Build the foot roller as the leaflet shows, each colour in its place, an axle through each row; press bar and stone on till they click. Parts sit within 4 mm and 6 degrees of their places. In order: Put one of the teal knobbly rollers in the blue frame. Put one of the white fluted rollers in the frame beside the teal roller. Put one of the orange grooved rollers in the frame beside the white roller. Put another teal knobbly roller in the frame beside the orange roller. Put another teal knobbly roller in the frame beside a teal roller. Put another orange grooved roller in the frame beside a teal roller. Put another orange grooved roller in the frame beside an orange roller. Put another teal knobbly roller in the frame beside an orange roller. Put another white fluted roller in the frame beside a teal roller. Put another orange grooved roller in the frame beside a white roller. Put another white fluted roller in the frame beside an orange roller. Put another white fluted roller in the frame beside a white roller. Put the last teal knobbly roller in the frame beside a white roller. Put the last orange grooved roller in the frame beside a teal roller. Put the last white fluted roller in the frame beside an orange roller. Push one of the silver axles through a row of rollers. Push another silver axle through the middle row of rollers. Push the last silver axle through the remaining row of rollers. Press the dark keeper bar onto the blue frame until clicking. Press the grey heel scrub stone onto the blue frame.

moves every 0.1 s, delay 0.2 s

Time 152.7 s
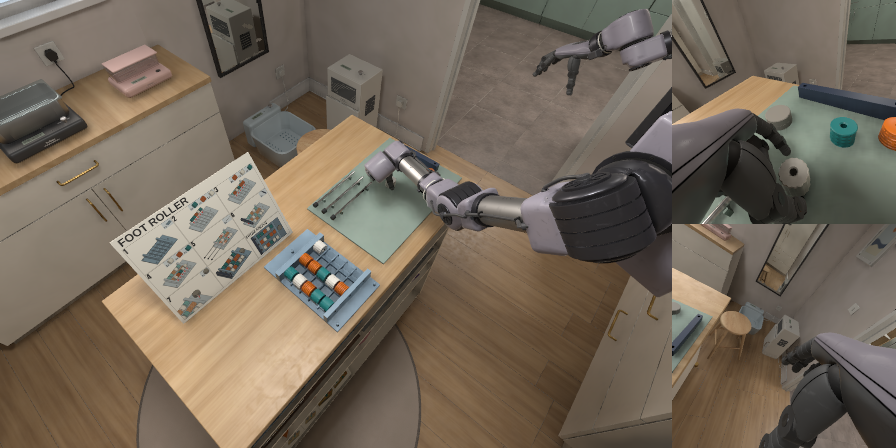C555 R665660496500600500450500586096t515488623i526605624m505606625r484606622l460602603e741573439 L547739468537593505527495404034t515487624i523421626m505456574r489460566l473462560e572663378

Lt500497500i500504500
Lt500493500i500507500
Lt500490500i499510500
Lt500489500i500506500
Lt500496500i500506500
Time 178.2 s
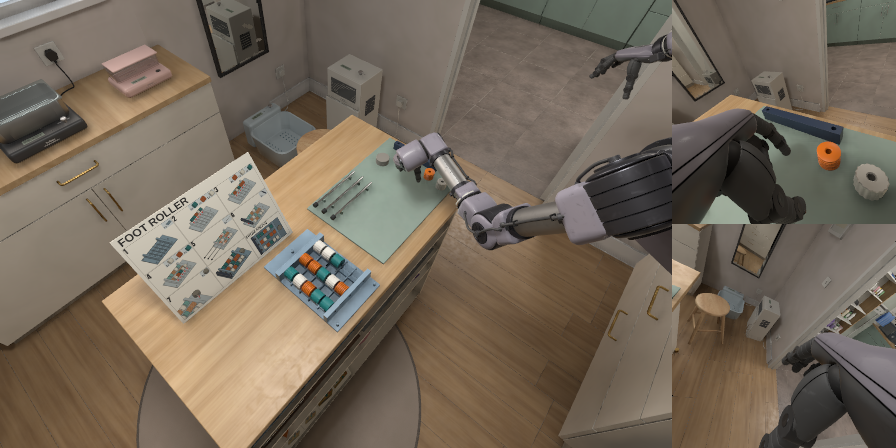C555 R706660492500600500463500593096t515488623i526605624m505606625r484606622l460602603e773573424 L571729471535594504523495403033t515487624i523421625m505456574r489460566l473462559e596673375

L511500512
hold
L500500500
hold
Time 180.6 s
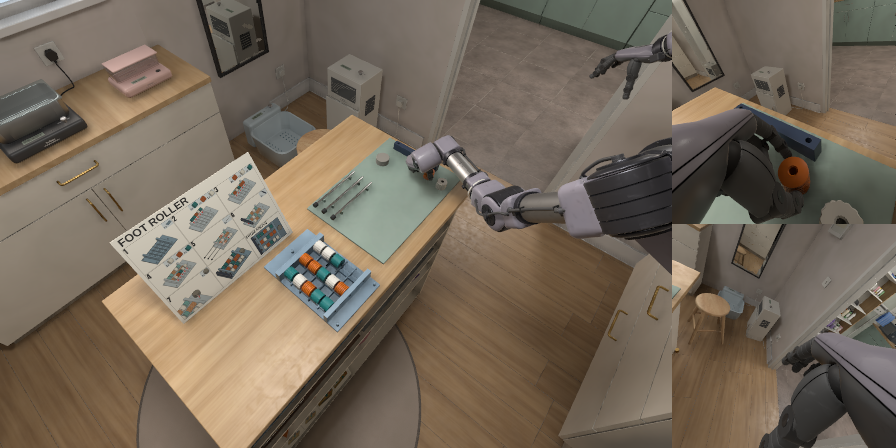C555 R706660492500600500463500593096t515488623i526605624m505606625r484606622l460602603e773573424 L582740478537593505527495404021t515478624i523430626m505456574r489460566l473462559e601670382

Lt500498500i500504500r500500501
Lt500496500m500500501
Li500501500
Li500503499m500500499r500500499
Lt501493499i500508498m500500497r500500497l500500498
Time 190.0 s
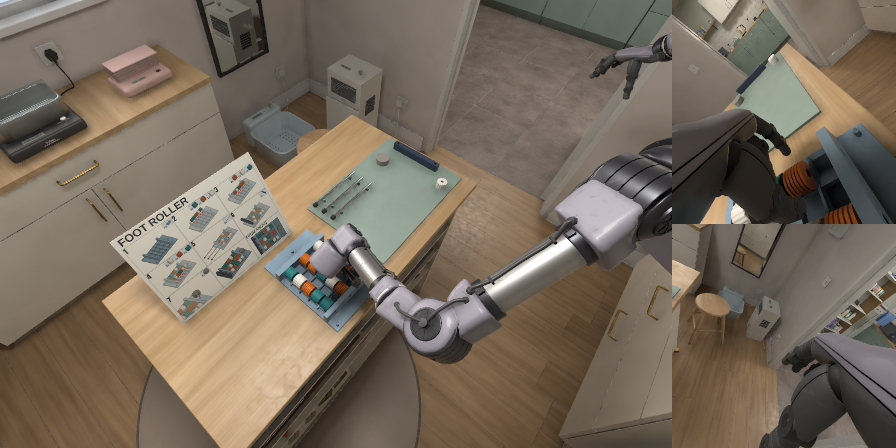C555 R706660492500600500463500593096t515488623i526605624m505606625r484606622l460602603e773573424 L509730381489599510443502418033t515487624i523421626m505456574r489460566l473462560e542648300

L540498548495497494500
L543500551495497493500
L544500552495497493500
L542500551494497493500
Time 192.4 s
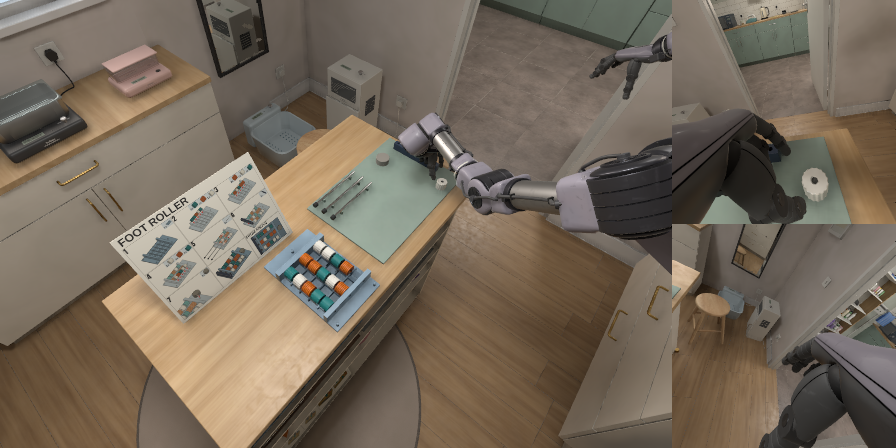C555 R706660492500600500463500593096t515488623i526605624m505606625r484606622l460602603e773573424 L587729470531593480459494409033t515487624i523421626m505456574r489460566l473462560e593663389

L513518492
L510518494
L506518497
L503517498
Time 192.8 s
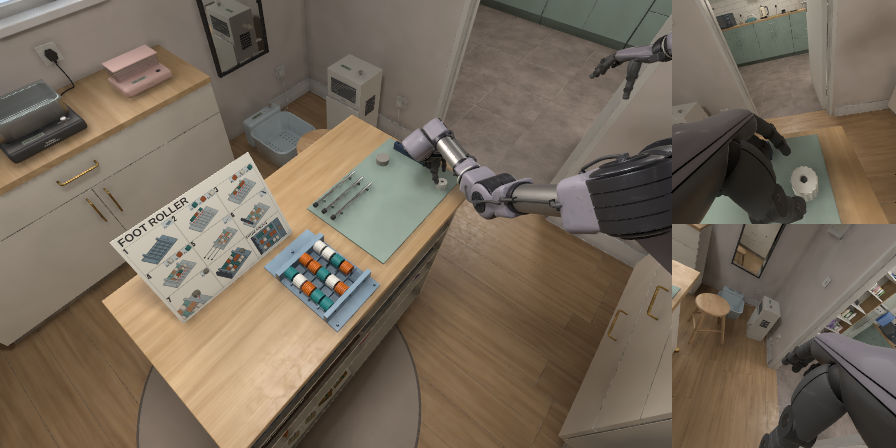C555 R706660492500600500463500593096t515488623i526605624m505606625r484606622l460602603e773573424 L591734468531593480459494409033t515487624i523421626m505456574r489460566l473462560e595665387

L500510500
hold
hold
hold
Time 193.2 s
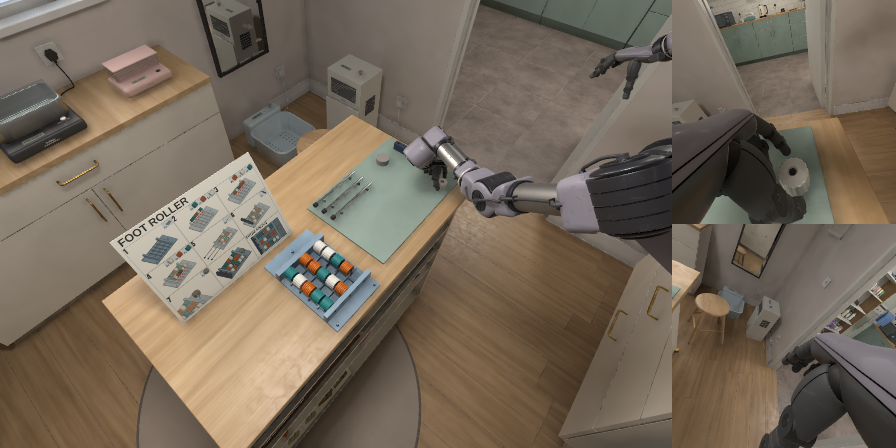C555 R706660492500600500463500593096t515488623i526605624m505606625r484606622l460602603e773573424 L592740467532593480459494409033t515487624i523421626m505456574r489460566l473462560e595664388

Lt500498500i500502500
Lt500495500i499505500
Lt500491500i499509500
Lt500489500i499510500
Lt500496500i499506500
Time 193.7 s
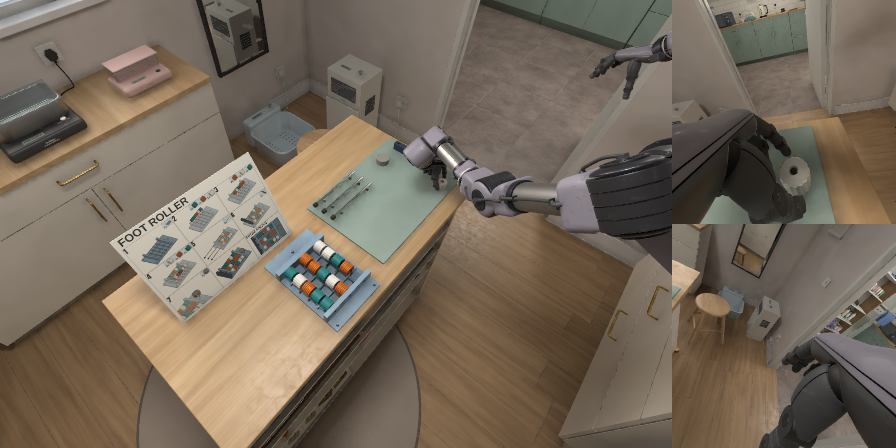C555 R706660492500600500463500593096t515488623i526605624m505606625r484606622l460602603e773573424 L592740467531593480459494409029t515484624i523424626m505456574r489460566l473462560e595664388

Lt500497500i499504500
Li500504499
Lt501493499i499508498m500500498r500500498l500500498
Lt501489497i499511496m500500497r500500497
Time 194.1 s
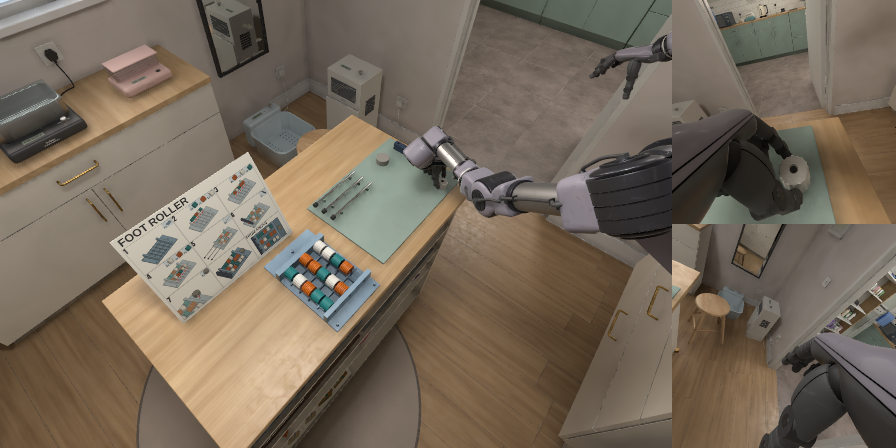C555 R706660492500600500463500593096t515488623i526605624m505606625r484606622l460602603e773573424 L592739467531593480459494409019t515478625i522431626m505456574r489460566l473462560e595664388

Li499510497m500500497r500500497l500500497
Lt501487497i499511497m500500497r500500497
Lt502488498m500500497r500500497l500500498
Lm500500497r500500497l500500498
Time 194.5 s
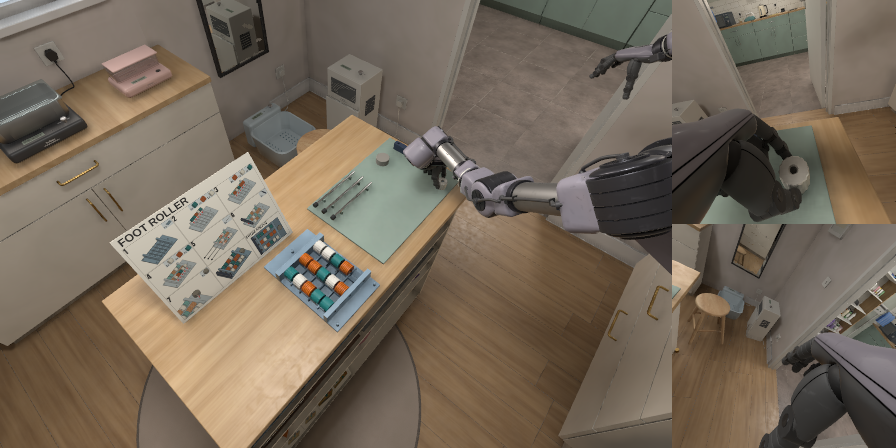C555 R706660492500600500463500593096t515488623i526605624m505606625r484606622l460602603e773573424 L592740467531593480459494409017t514477624i522433625m505456570r489460562l473462556e595664388

Li499512497m500500497r500500497l500500498
hold
L500499500m500500497r500499497l500499498
L500494500
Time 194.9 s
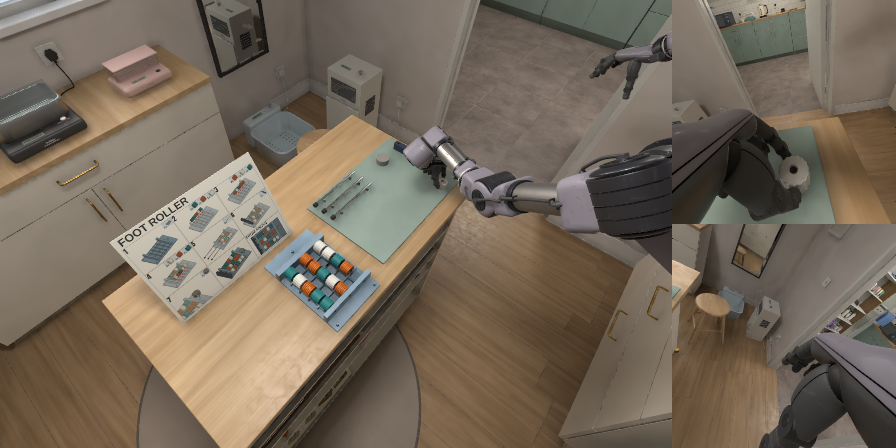C555 R706660492500600500463500593096t515488623i526605624m505606625r484606622l460602603e773573424 L592739467531593480459494409017t514477624i522433625m505456566r489460559l473462554e595664388

L499489498501500501500m500500497l500499498
L491487489505501505500m500499498r500499499l500499498
L482489478509503511500
L473490467512504516500
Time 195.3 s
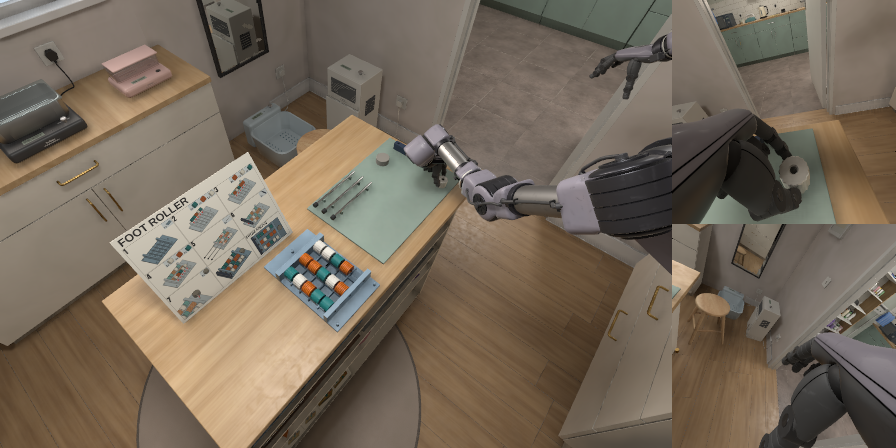C555 R706659492500600500463500593096t515488623i526605624m505606625r484606622l460602603e773573424 L591736466529594483459496409018t514477624i522433625m505456563r488459556l472461552e597668383

L468490462514504519500r500499500l500499499
L464494458515504520500
L462497456516504522500
L463500457516505521500
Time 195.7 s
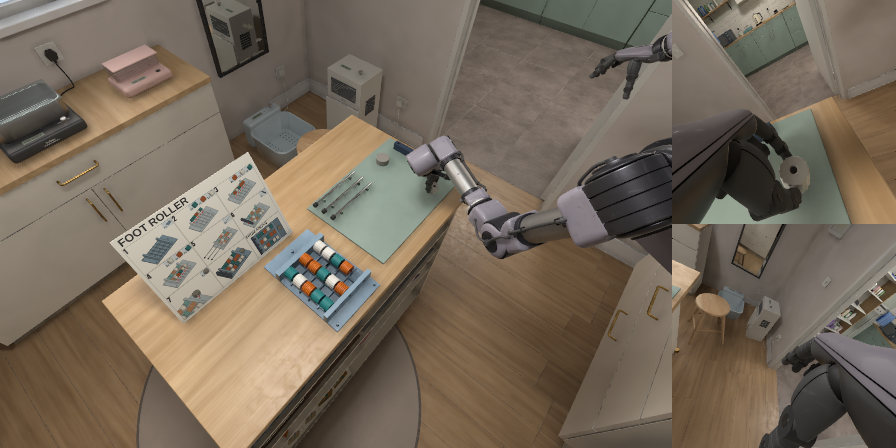C555 R706660492500600500463500593096t515488623i526605624m505606625r484606622l460602603e773573424 L578732452504600501454502411018t514477624i522433625m505455563r488458556l472460551e601680362

L466502460515505520500
L468503464513504518500
L472504468511503516500
L476504473510503514500
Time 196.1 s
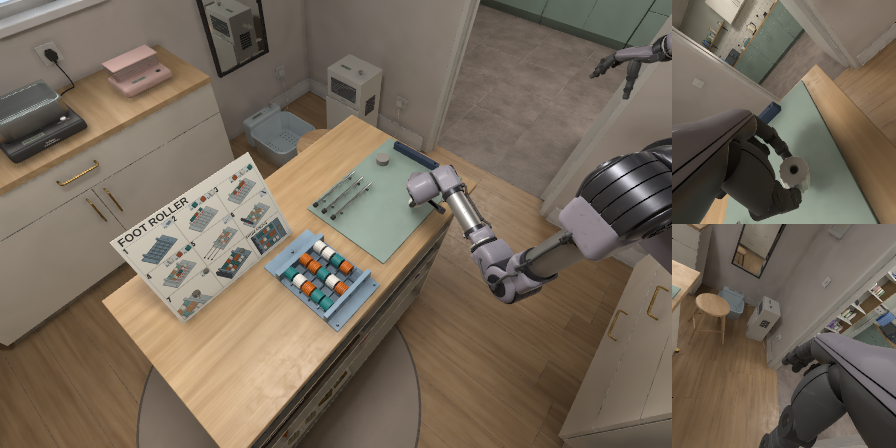C555 R706660492500600500463500593096t515488623i526605624m505606625r484606622l460602603e773573424 L563732437476595522447507415018t514477624i522433625m505455563r488457556l472460550e599685338

L481504478508502511500
L489508488505501506500
L496513495
L503513497t503488497
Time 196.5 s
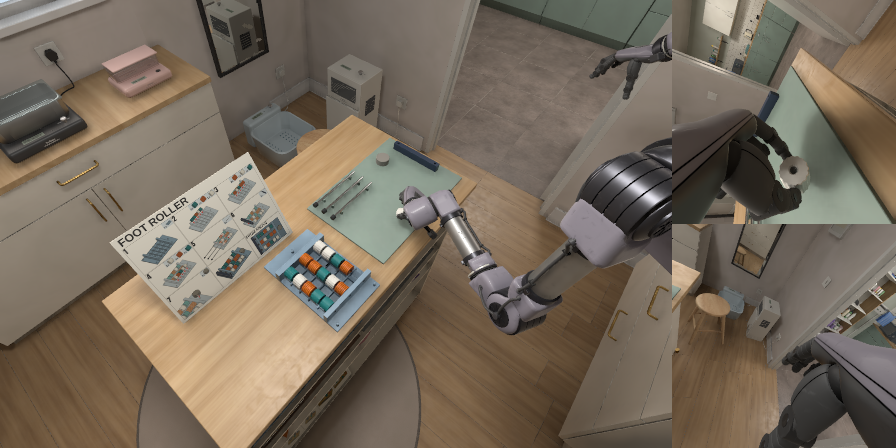C555 R706660492500600500463500593096t515488623i526605624m505606625r484606622l460602603e773573424 L554734428463587533444508418018t514477624i522433625m505455563r488457556l472460550e596684324

L506511494
L507509494496500496500
L506509495491500491500
L501505500487500485500
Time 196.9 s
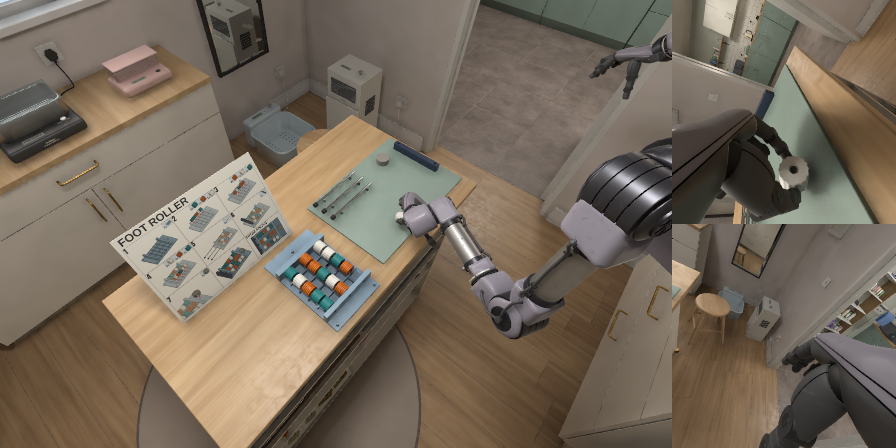C555 R706660492500600500463500593096t515488623i526605624m505606625r484606622l460602603e773573424 L556738426465588532444507418018t514476624i522433625m505455563r488457556l472460550e597684323

L499504501483500480500
L497504501480500478500t506488498
L498505502480501478500
L498505502479501478500
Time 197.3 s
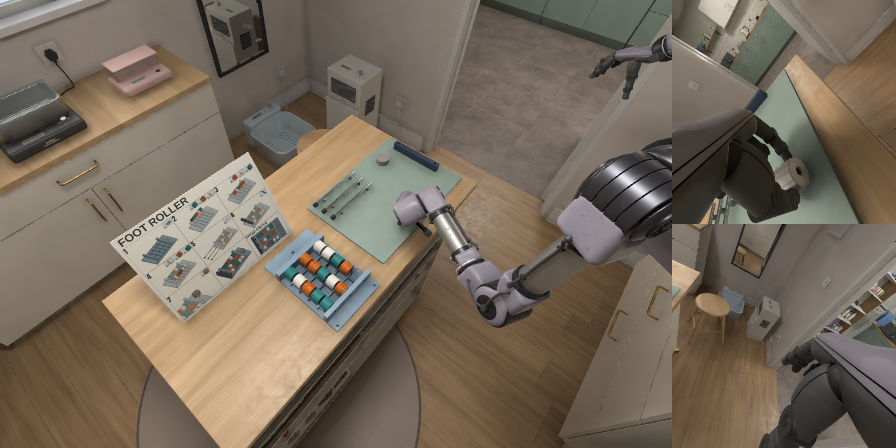C555 R706660492500600500463500593096t515488623i526605624m505606625r484606622l460602603e773573424 L556739426487598513445503416018t513477624i522433625m505455563r488457556l472460550e587683332

L498504501481500479500
L499497500487500486500
L499490497
L493484488500500500500t502489499i499510498
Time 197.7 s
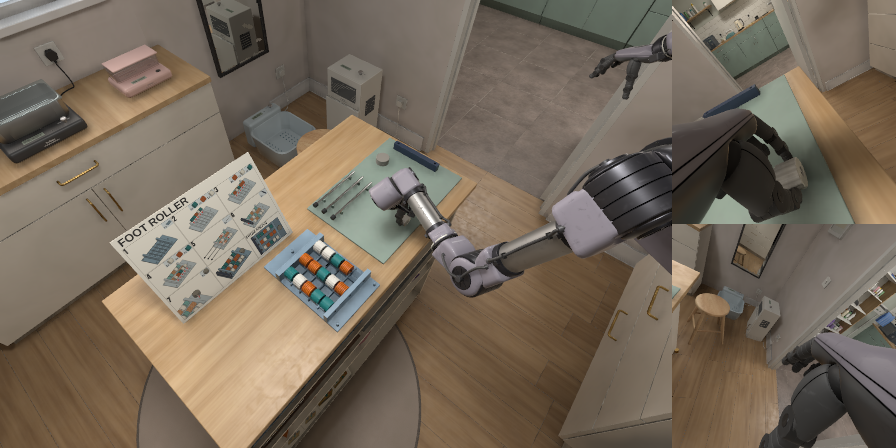C555 R706660492500600500463500593096t515488623i526605624m505606625r484606622l460602603e773573424 L556738426513599489445498417018t516477624i522433625m505455563r488457556l472460550e577679346

L484482479502499502500t501493499i499506499l500500501
L476481469504500504500m500500502r500500501l500501502
L471481464505500505500t500492498i499508498
L467483459505500505500t500491498i499509498
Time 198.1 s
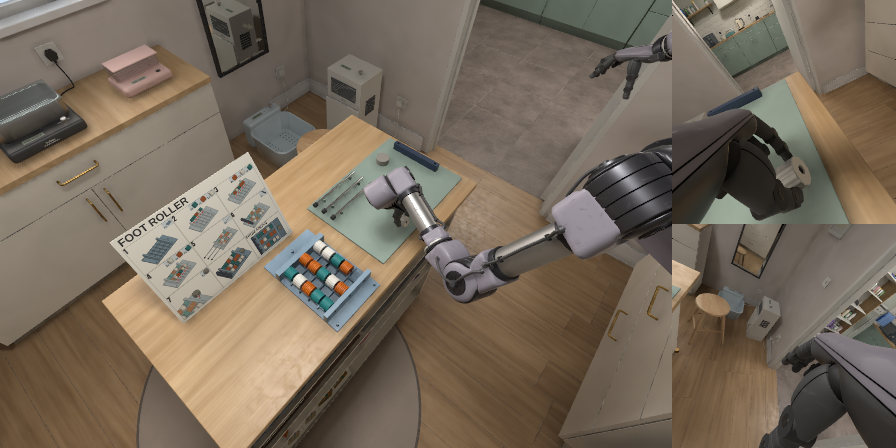C555 R706660492500600500463500593096t515488623i526605624m505606625r484606622l460602603e773573424 L550731418510599491445498417019t516477624i522432626m505455563r488457556l472460551e571678335

L464487455505500505500t501490498i499510497m500500499l500500499
L463494453505500505500t502489498i499511497r500500499
L462499453505500506500t502490498i499510497l500499499
L466503457505500505500t501491498i499508498
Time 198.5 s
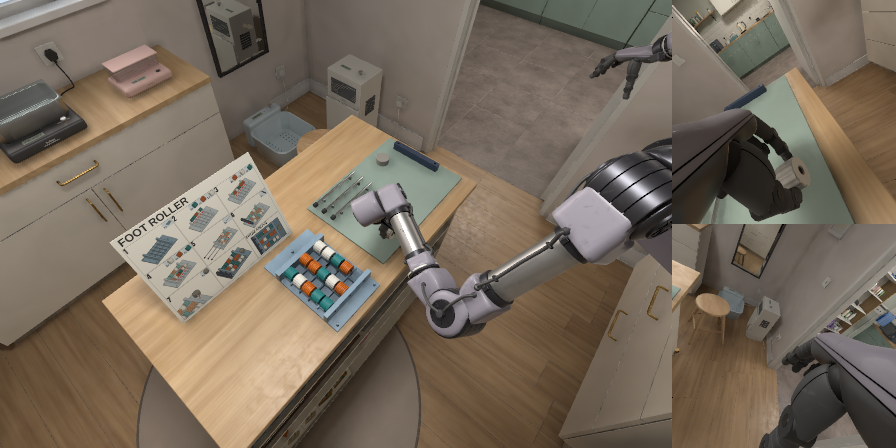C555 R706660492500600500463500593096t515488623i526605624m505606625r484606622l460602603e774573424 L534726398501600499445500416018t515477624i522433626m505455563r488457557l472460551e555666312

L468504459505500505500t501494499i499505499m500500501r500500501l500500501
L471506464504500504500m500501502
L474507468503500504500r500501502l500501502
L479506474503500503500m500501502r500501502
